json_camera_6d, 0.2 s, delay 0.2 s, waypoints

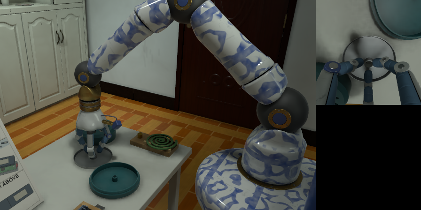R -202 144 909, -4 91 40, -81 21 -54, 21, tips 0 -20 145, 16 9 144, -16 9 144. Camera 529, 3 -91 -40
{"arm": {"position": [-0.202, 0.144, 0.909], "rotation": [0.581, 0.347, -0.736, -0.813, 0.207, -0.544], "gripper": 0.021, "thumb": [0.000, -0.020, 0.145], "index": [0.016, 0.009, 0.144], "middle": [-0.016, 0.009, 0.144]}}

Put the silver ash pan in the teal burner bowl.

{"arm": {"position": [-0.202, 0.149, 0.910], "rotation": [0.583, 0.342, -0.737, -0.812, 0.202, -0.548], "gripper": 0.030, "thumb": [0.000, -0.022, 0.146], "index": [0.019, 0.011, 0.146], "middle": [-0.019, 0.011, 0.146]}}
